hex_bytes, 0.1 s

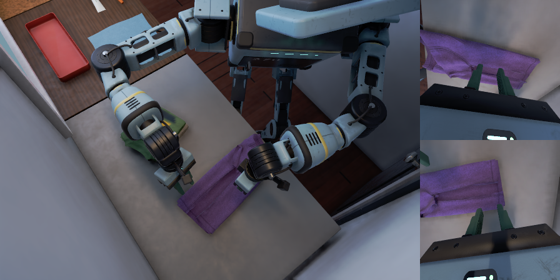R -52 939 287, 26 93 -25, -65 -2 -76, 32. L 132 940 298, -11 99 4, -67 -5 -74, 32. Base. Camera 1827, 2 90 43, 100 -2 0

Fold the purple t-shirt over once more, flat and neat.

7F27FE7FF7FF810855B5D7F98178047F67F084AB4B800800800
